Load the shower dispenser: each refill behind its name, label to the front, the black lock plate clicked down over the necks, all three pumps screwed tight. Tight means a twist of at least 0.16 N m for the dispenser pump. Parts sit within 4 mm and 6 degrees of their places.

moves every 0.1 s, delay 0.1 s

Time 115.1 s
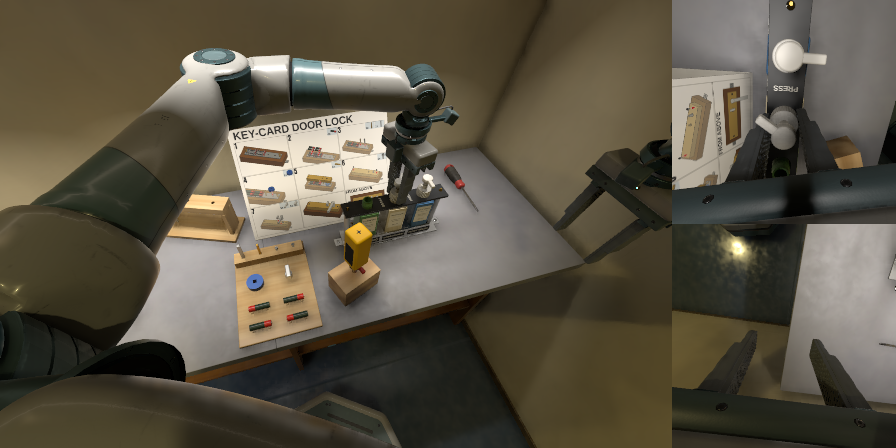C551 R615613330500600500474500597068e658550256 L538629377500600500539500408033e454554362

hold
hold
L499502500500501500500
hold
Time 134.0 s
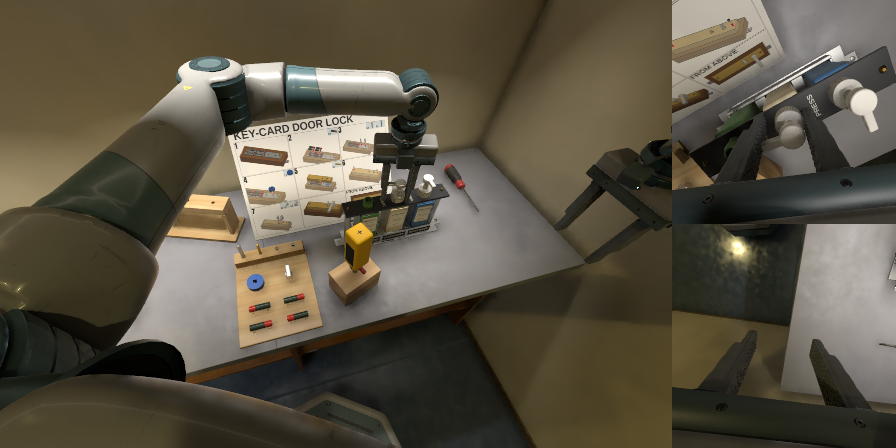C551 R616613330500600500474500597068e658550255 L537630377503600501599497490046e451556362

hold
hold
L499499499500500500500
hold
hold
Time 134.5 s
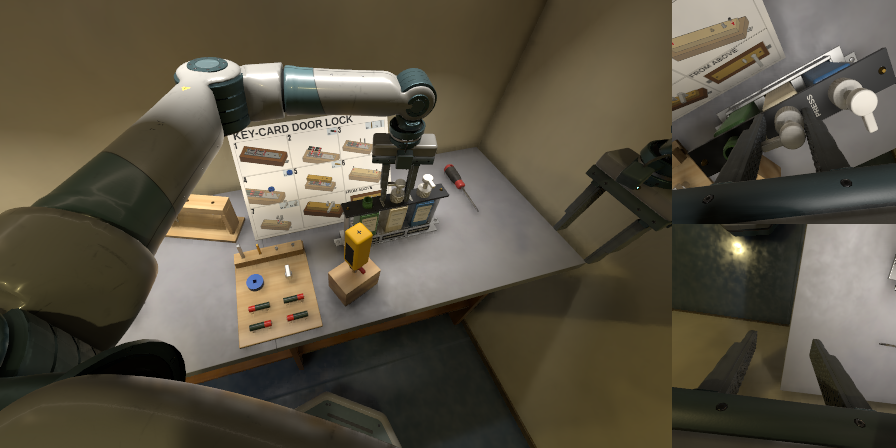C551 R615613330500600500474500597068e658550255 L537630377504600501600496491046e450557362

hold
L499499499500500500500
hold
hold
hold
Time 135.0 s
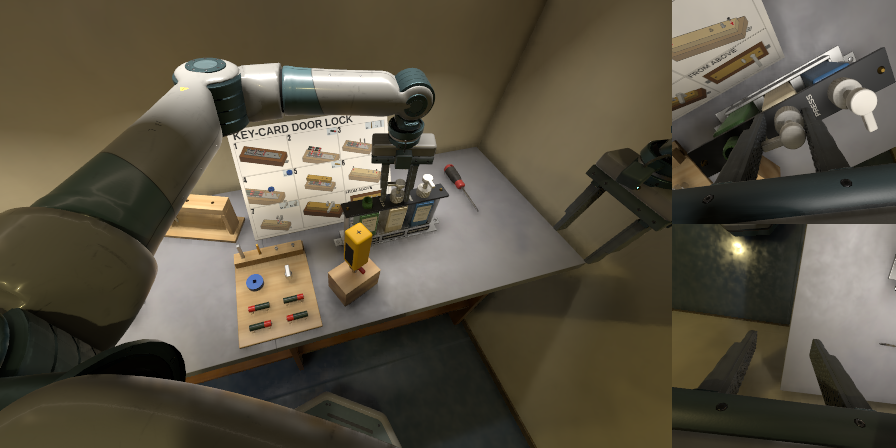C551 R615613330500600500474500597068e658550255 L537630377505600500599495491045e449557362

L498499499500500501528
hold
hold
hold
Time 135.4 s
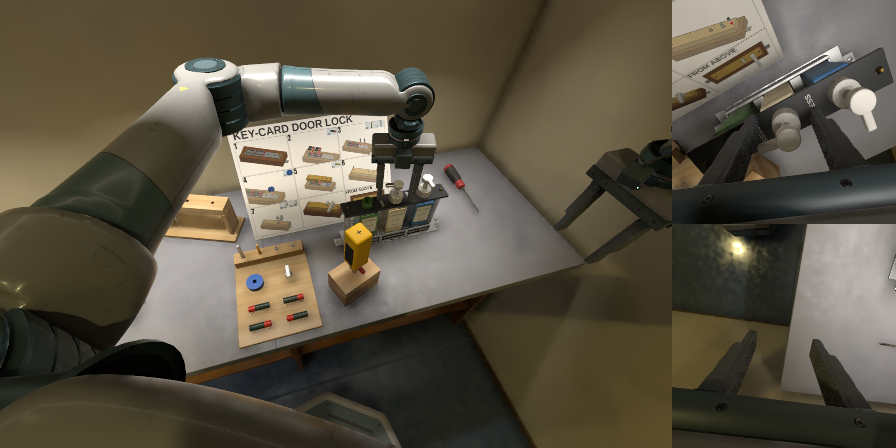C551 R615613330500600500474500597068e658550255 L537630377505600500599495491073e449557362

hold
L499499500500496501500
L500499500500490503500
L501499499500486503500
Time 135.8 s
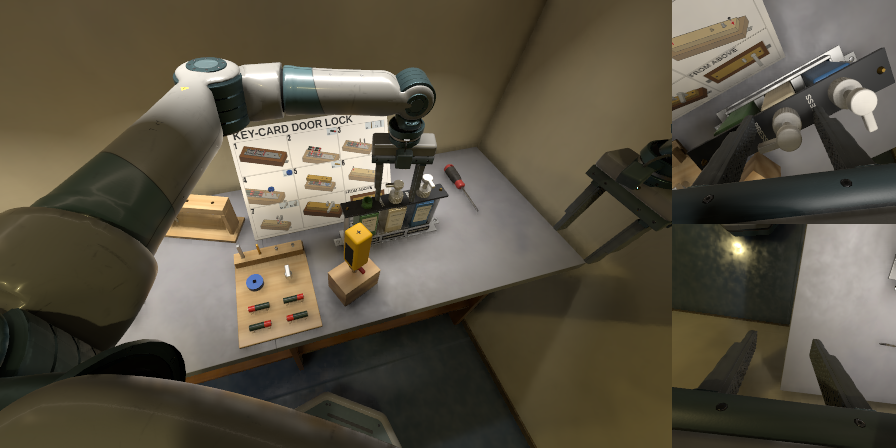C551 R615613330500600500474500597068e658550255 L537630377504600500600496493073e451556362

L502499498500484503500
L501499498500484502500
L500499498500484502500
L500498499500487501500
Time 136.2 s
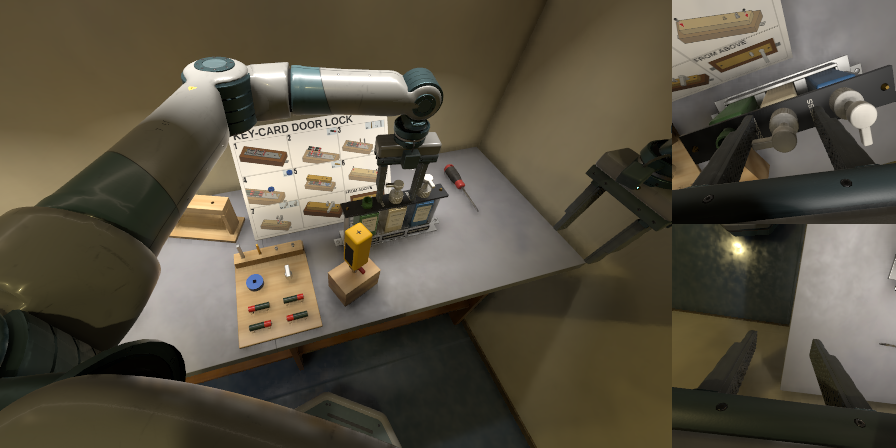C551 R615613330500600500474500597068e657550255 L537630376500600500599500512073e453556362

hold
L499499499
L499499499500499500500
hold
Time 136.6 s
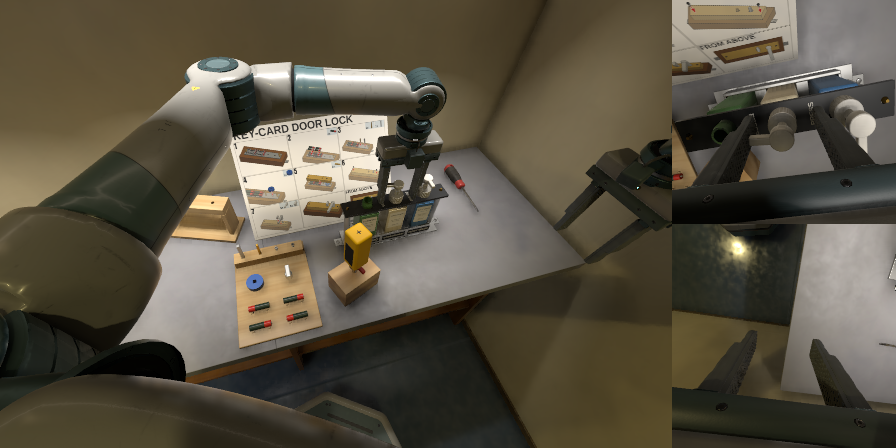C551 R615613330500600500474500597068e658550255 L538630376499600500598501521073e454556362

hold
L498502499
L498504499500501499500
L498506499
L498506499
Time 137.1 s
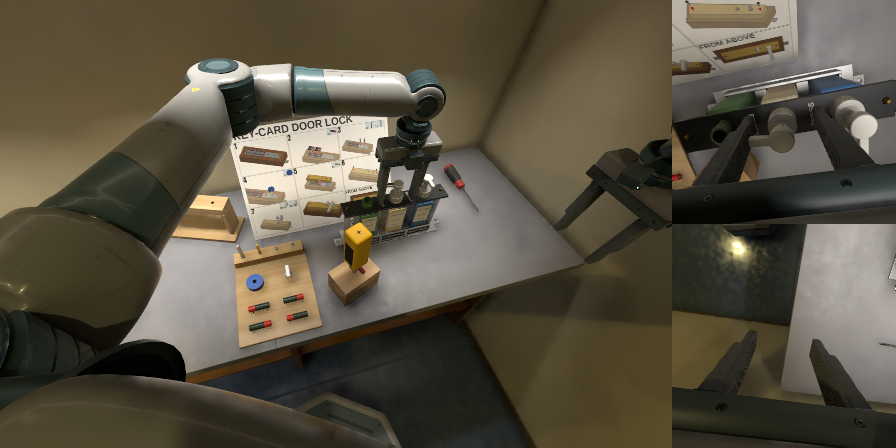C551 R615613330500600500474500597068e658550255 L538631376500600500598500521073e454557362

L498507499
hold
hold
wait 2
L498501499
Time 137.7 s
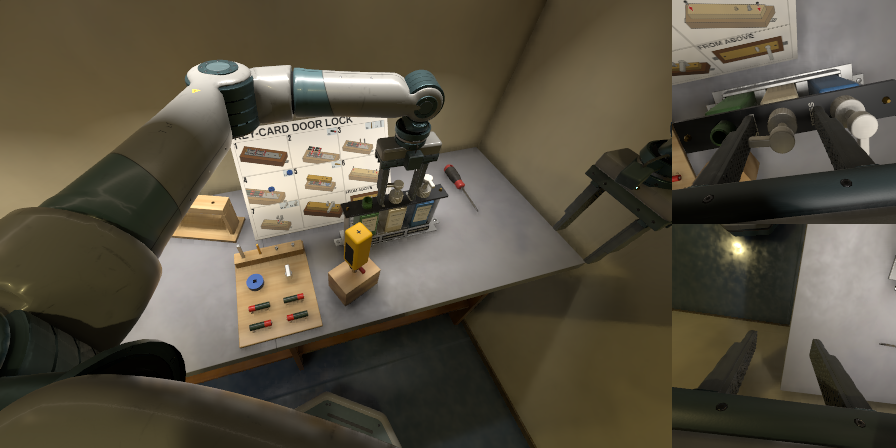C551 R615613330500600500474500597068e658550256 L538631377500600500598500520073e454557362

L498497499500497500500
L498496499500480500500e501497500
L498496499500461500500e502498500
L498496499500447500500e502498500
L499498499500441500500
